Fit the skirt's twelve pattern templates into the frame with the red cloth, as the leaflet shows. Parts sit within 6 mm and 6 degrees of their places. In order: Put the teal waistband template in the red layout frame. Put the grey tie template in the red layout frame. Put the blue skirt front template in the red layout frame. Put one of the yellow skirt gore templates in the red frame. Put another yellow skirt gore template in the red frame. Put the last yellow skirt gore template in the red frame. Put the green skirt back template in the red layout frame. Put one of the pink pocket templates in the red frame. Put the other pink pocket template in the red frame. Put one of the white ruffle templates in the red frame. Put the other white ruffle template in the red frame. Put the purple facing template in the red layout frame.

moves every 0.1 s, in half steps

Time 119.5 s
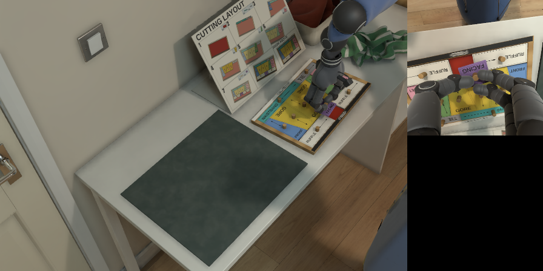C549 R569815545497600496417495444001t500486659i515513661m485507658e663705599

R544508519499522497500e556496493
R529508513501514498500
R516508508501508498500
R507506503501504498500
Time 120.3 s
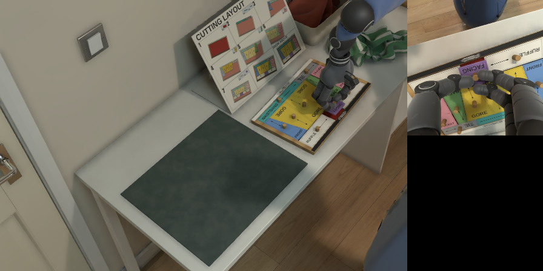C549 R575818548498600496412496452001t500486659i515513661m485507658e672705599

R501510496500496500500
R500522494501492498500
R500524496
R499520497500498500500
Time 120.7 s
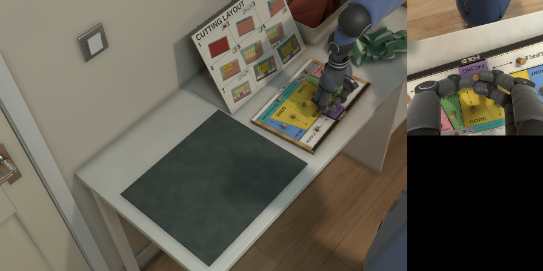C549 R575822547499600496414497449002t500486659i515513661m485507658e669707600

R501512498
R503506497
R501504496
hold
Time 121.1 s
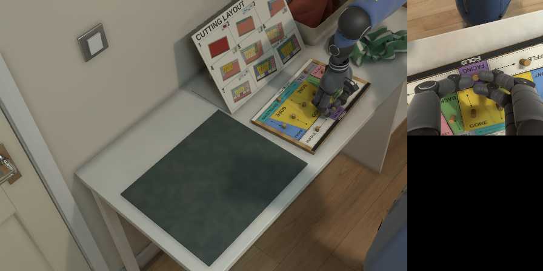C549 R576824547498600496414497449002t500486659i515514661m485507658e669709601

R499500497
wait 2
R501500498t500502499i500496498
Rt500500499i500499500
Rt500498500i500501500m500502500
Rt500497500i500503500m500503500
R499488497t500496500i500504500m500505500
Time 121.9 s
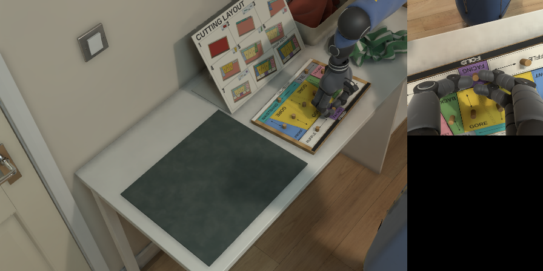C549 R575825547498600496414497449005t500484659i515515661m485508658e669709601

R499472497t500492500i500508500m500510501e514486492
R501438498t500486500i500514499m500518501e525470484
R501404496t500487500i500513499m500518501e534460477
R501386496i500508499m500512501e536456473
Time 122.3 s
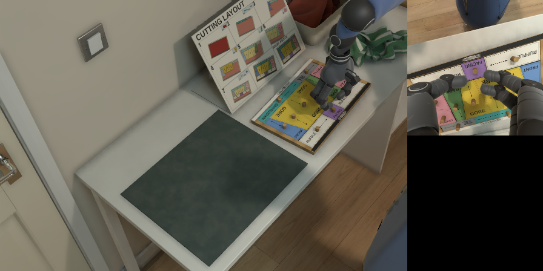C549 R576812547498600496414496449032t500471659i515527660m485524659e673702597

R499388497m500506501e533454470
R498404499e530440460
R497426497e523444462
R497454497e513468477
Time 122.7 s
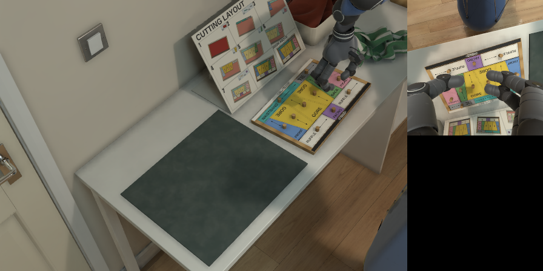C549 R575792547498600496414496449040t500468659i515530660m485530660e679690589

R499478497
R501492498
hold
hold
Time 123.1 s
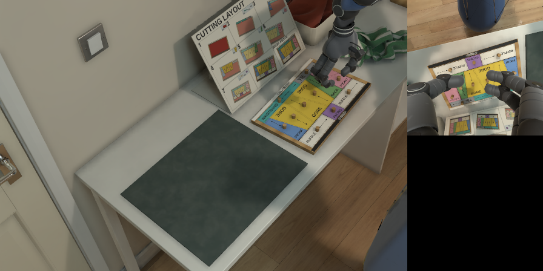C549 R575790547498600496414496449040t500468659i515530660m485530660e680689588

hold
hold
hold
hold
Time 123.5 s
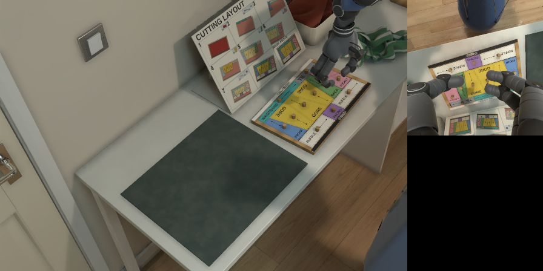C549 R575790547498600496414497449040t500468659i515530660m485530660e680689588

hold
hold
hold
hold
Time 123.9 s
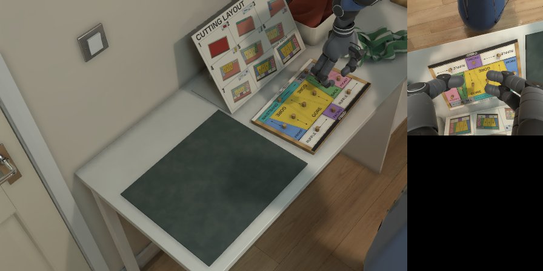C549 R575790547498600496414497449040t500468659i515530660m485530660e680689588

done
